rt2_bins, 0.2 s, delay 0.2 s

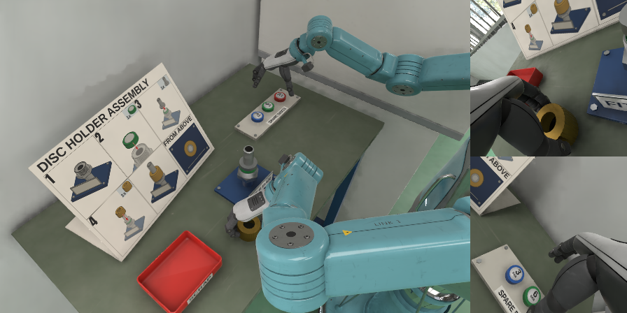R 643 -105 982, 0 0 -100, 98 22 0, 96, tips 15 -12 123, 21 106 124, 4 106 125. L 457 285 876, 0 0 -100, -63 -78 0, 51, tips 15 -12 124, 21 -79 125, 4 -78 125. Camera 232 637 1607, 40 -53 -75, -80 -60 0

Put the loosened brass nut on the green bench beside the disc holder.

0 128 128 128 128 128 128 0 128 128 128 128 128 128 128 128 128 128 128 128 128 128 128 106 127 141 129 128 119 129 128 121 129
